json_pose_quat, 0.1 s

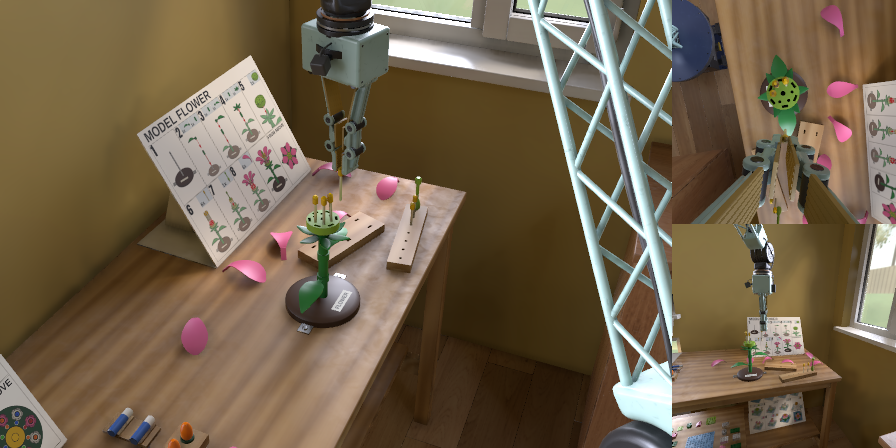R 603 -506 274, -1 -2 -100, 95 -30 0, 8. Base. Camera 181 591 943, 31 -77 -57, -93 -38 1
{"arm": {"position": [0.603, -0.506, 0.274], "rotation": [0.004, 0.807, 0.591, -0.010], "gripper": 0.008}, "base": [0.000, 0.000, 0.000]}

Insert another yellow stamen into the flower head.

{"arm": {"position": [0.621, -0.470, 0.295], "rotation": [-0.003, 0.686, 0.727, -0.009], "gripper": 0.000}}
